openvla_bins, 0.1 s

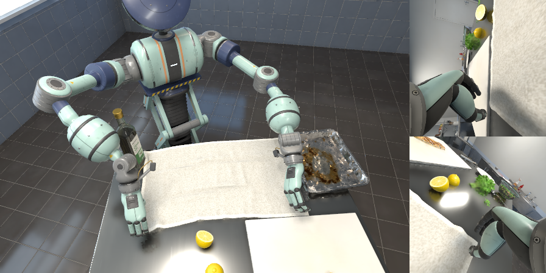R -205 291 843, 0 72 70, 25 67 -69, 34, tips 15 22 124, 21 71 125, 4 71 125, -12 71 122. L 339 229 859, 57 81 15, 58 -52 62, 34, tips 15 -22 124, 21 -72 125, 4 -72 125, -12 -72 122. Camera 842, -5 -69 -72

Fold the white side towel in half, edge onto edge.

128 131 131 129 128 129 90 128 128 128 128 128 128 128 128 128 128 128 128 128 132 132 128 128 128 91 128 128 128 128 128 128 128 128 128 128 128 128
